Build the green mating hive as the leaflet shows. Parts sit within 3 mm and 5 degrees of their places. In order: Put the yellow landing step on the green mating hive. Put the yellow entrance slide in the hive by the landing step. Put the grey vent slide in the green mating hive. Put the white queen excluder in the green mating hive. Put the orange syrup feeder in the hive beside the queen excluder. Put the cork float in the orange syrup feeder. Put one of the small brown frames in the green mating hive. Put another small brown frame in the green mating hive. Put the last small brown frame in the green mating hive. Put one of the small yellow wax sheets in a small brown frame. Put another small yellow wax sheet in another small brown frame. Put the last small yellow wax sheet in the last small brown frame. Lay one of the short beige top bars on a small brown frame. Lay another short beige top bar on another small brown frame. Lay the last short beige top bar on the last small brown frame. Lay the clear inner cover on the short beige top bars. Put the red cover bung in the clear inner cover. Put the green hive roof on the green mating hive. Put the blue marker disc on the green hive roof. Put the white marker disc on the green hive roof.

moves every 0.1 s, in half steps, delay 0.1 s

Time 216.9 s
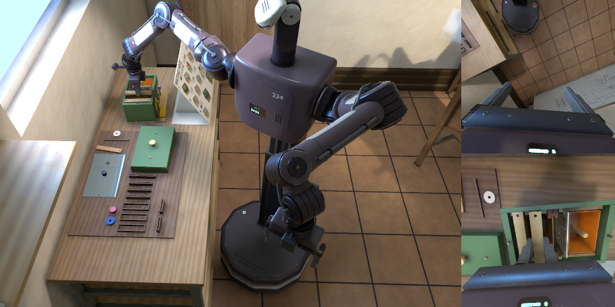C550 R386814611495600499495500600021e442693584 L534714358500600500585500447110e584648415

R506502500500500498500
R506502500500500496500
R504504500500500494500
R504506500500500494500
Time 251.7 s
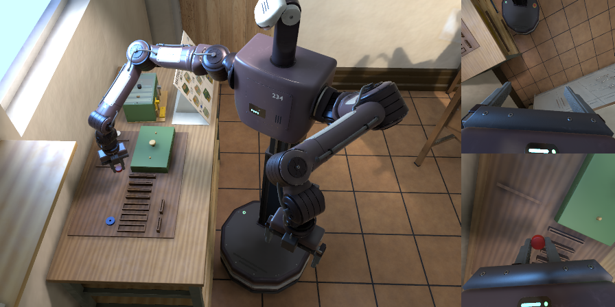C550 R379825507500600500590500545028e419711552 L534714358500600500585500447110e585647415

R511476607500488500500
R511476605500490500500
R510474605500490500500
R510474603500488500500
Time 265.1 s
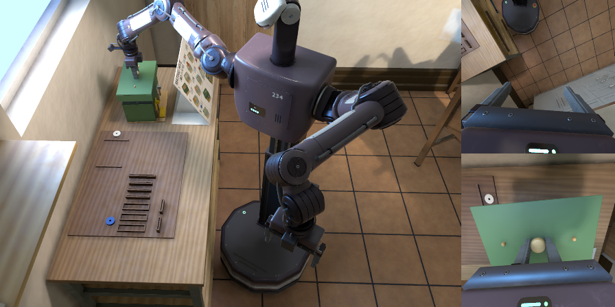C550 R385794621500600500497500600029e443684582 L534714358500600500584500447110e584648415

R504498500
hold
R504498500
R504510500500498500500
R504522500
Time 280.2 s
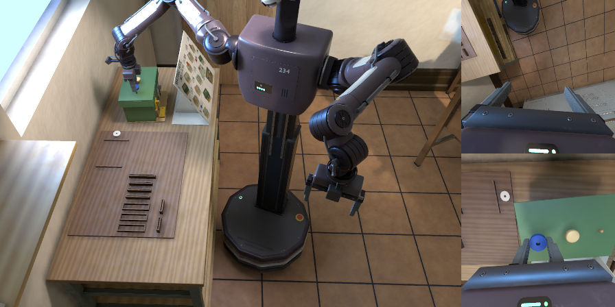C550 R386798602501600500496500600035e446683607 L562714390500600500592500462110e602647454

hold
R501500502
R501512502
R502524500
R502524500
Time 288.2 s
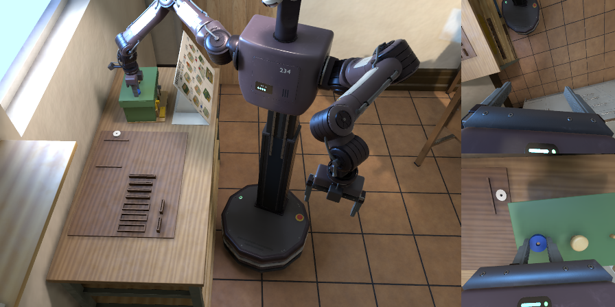C550 R386806603500600500497500600033e443686605 L563714390500600500592500462110e602647454

hold
R501500502
hold
hold
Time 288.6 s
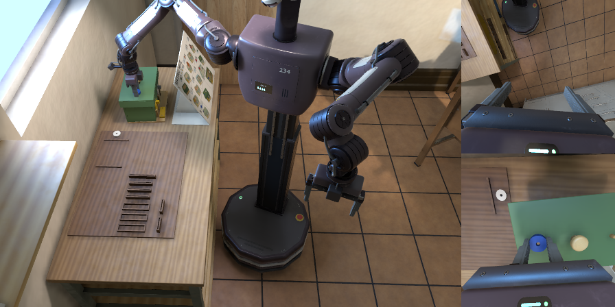C550 R386806603500600500496500600033e444686605 L562714390500600500592500462110e602647454

hold
hold
R501500502500500500512
hold
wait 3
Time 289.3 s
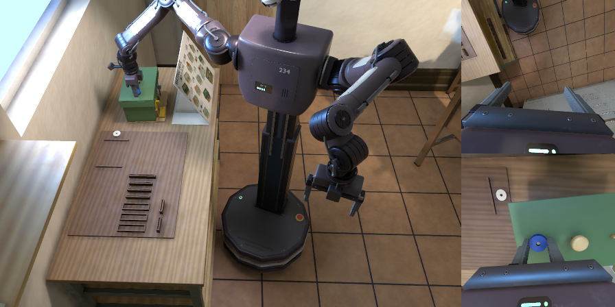C550 R386806602500600500496500600042e443686605 L562714390500600500592500462110e602647454

hold
hold
hold
R501476502
R500452500500502500500
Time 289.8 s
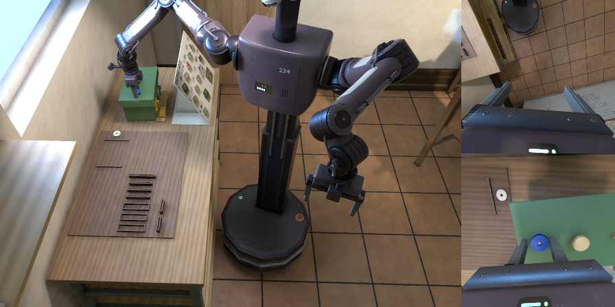C550 R386806602500600500496500600045e443686605 L562714390500600500592500462110e602647455

R492452490500510500500
R484464480500520500500
R476480470500528500500
R473494467500536500500
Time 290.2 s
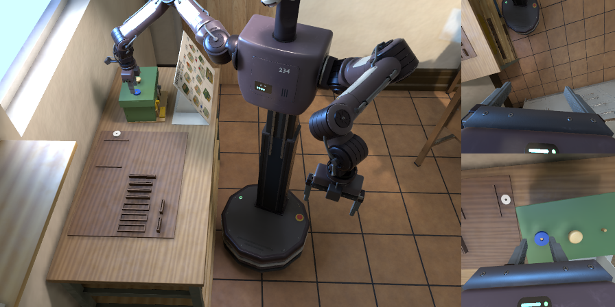C550 R384797600500600500504500600045e445683606 L563714390500600500592500462110e602647454

R470502464500538500500
R468504463500538502503
R470502464500536502500
R470502464500538500500e472530481
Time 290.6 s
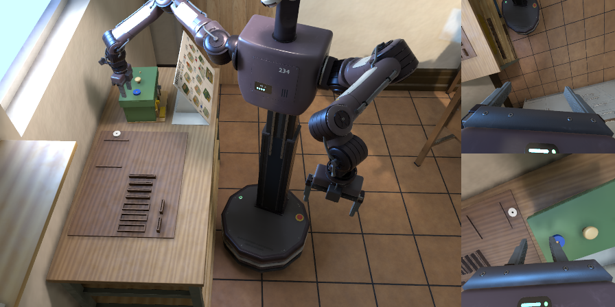C550 R377797592500600500532500595045e440687603 L562714390500600500592500462110e602647454

R470502464500538500500
R470502462500536500500
R470502462500536500500
R468502464500538500500
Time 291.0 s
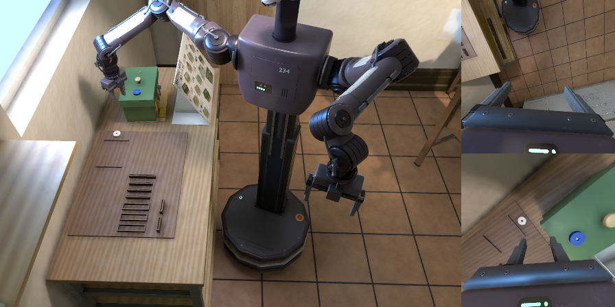C550 R370798584500600500557500582048e434692598 L562714390500600500592500462110e602647454

R470502464500538502500
R471506464500536502500
R476522470500532500500
R479544475500526500500
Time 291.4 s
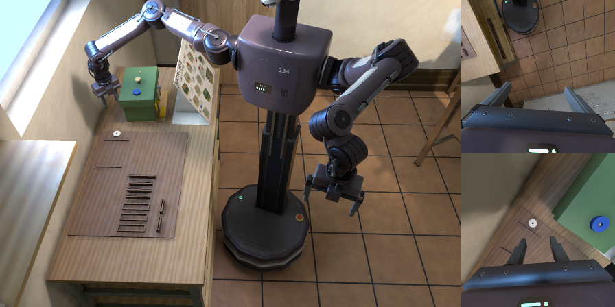C550 R361800575500600500580500560048e427698589 L562714390500600500592500462110e602647455

R489572485500514500500
R497596497
R501600502
R501590502
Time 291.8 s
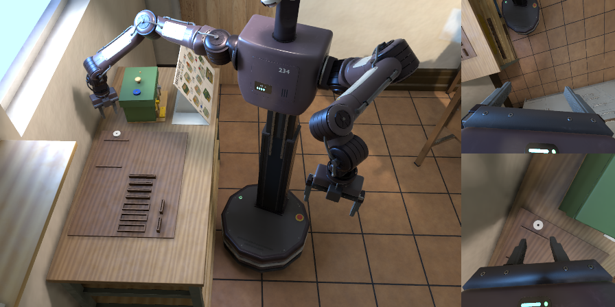C550 R359817572501600500585500553048e420704578 L562714390500600500592500462110e602647455

R503574503
R505556503
R506536501
R504522501
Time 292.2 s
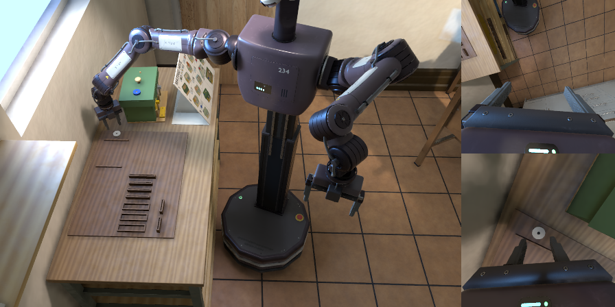C550 R359832572501600500585499553048e418709570 L562714390500600500592500462110e602647455

R504508501500500502500
hold
hold
R502498500
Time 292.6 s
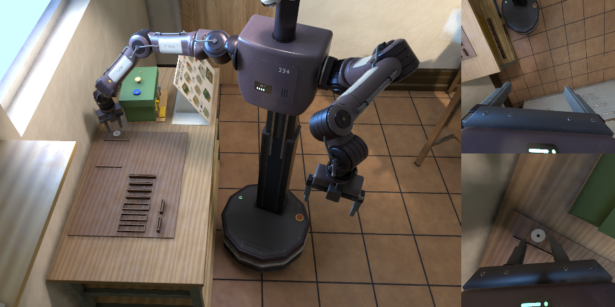C550 R359835572500600500585500553048e418711568 L562714390500600500592500462110e602647455

hold
R504500501
R504510501
R504522501
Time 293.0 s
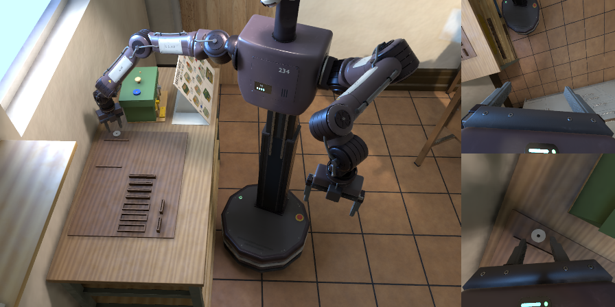C550 R359835572500600500585500553048e418712568 L562714390500600500592500462110e602647455

R502528499
R502528499
R502526500
R503522503
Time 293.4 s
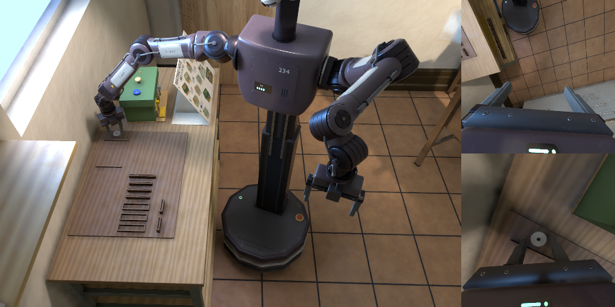C550 R359841572500600500585500553048e418717565 L562714390500600500592500462110e602647455

R504512501
R504502501
hold
R502498500500500500481
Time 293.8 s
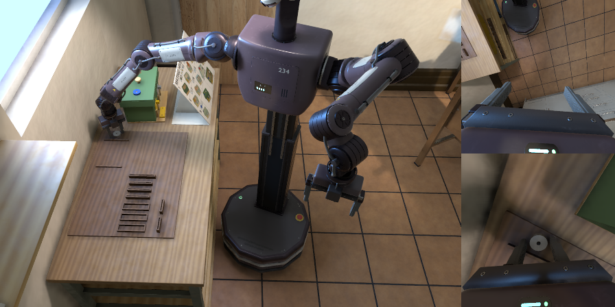C550 R359845572500600500585500553048e418721563 L562714390500600500592500462110e602647455

hold
hold
hold
hold
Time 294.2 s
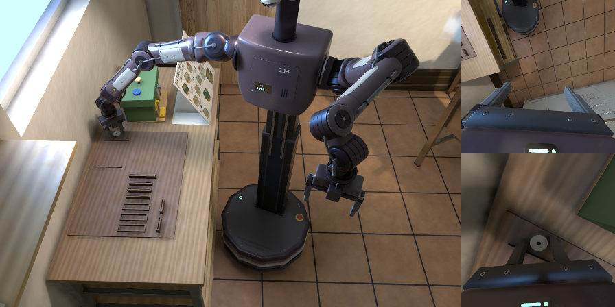C550 R359845572500600500585500553038e418722563 L562714390500600500592500462110e602647455

hold
hold
R504496501500500500493
R504496501500500500504
hold
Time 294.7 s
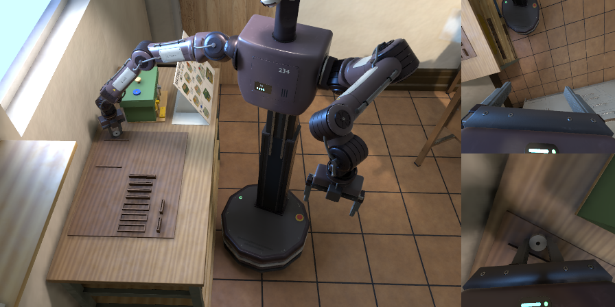C550 R359845572500600500585500553035e418721563 L562714390500600500592500462110e602647455

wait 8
R502498499
hold
hold
R504496501
R504492501
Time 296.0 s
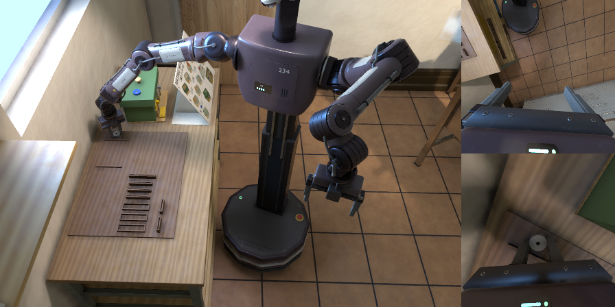C550 R359845571500600500585500553035e418722563 L562714390500600500592500462110e602647455

R501474502
R501450502
R502422500
R504404501
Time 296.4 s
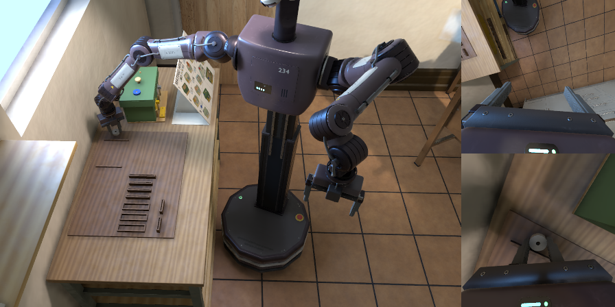C550 R359839572500600500585500553035e418716566 L562714390500600500592500462110e602647455

R506394501
R508390502
R506388501e525460551
R504392507
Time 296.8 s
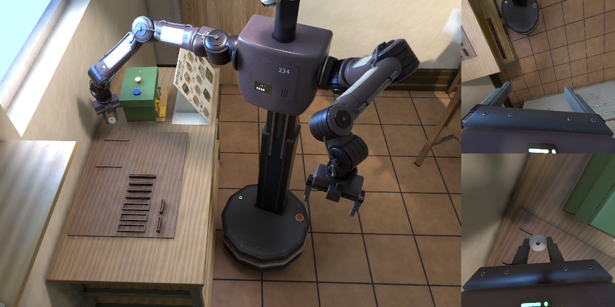C550 R359818571500600500585501553035e421703580 L562714390500600500592500462110e602647455

R513412532500496500500
R525438559500494500500
R533464586500492500500
R536484599500490500500
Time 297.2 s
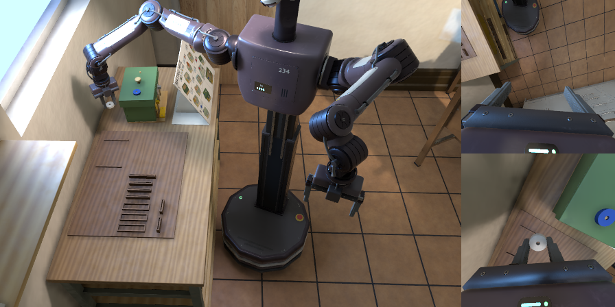C550 R362799578500600500584500555035e428695591 L562714390500600500592500462110e602647454

R539494604500488500500
R539496602500488500500e530486530
R539494602500488500500
R540494600500490500500
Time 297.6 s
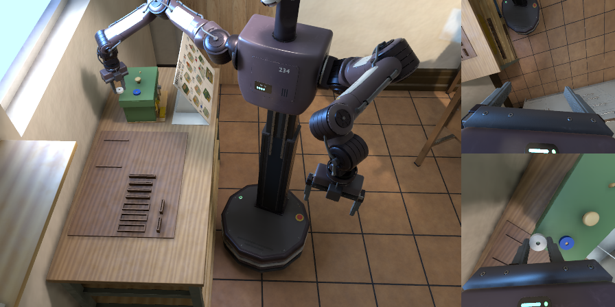C550 R371797603500600500578500563035e437689601 L562714390500600500592500462110e602647455

R542494600500490500500
R540494600500488500500
R537496595500488500500
R533498584500490500500e517512516
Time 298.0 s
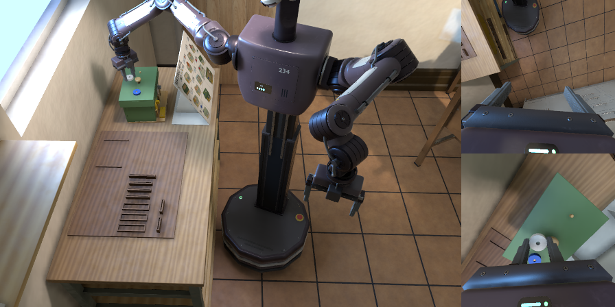C550 R378796622500600500573500568035e441686604 L562714390500600500592500462110e602647454

R527502568500494500500
R520504552500496500500
R514504534502496500500
R509504521
